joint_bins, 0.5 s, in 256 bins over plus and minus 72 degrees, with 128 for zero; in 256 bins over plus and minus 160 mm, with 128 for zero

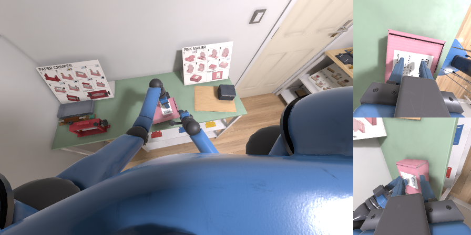R joints -21 -23 123 -14 -56 109, 440 -126 948, 72 6 -69, -69 -5 -72, 39. L joints -24 32 62 12 -90 -61, 570 -50 904, -2 -21 -98, -100 -7 4, 40. Torso joints 764. Base. Camera 89 -15 1668, 42 -10 -90, -22 -97 0

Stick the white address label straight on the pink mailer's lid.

137 126 132 135 128 119 191 126 123 131 126 135 129 109 128 128 128 128
